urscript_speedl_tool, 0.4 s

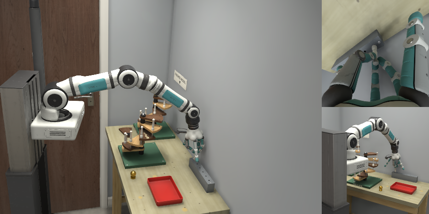R 263 914 1598, 19 98 1, 94 -19 28, 6, tips 0 -11 146, 100 -33 140, 7 9 146, -7 9 146, -95 -31 143. Base. Camera 1017, 3 38 92, 100 -7 0

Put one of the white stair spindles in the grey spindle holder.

speedl(in_tool([0.000, -0.002, 0.016, 0.00, 0.00, 0.00]), a=5)
rq_move(245)
set_thumb([0.001, -0.016, 0.015])
set_index([0.000, 0.000, 0.000])
set_middle([0.010, 0.011, 0.013])
set_ring([-0.008, 0.010, 0.011])
set_little([0.003, 0.001, 0.002])
set_base([0.000, 0.000, 0.000])
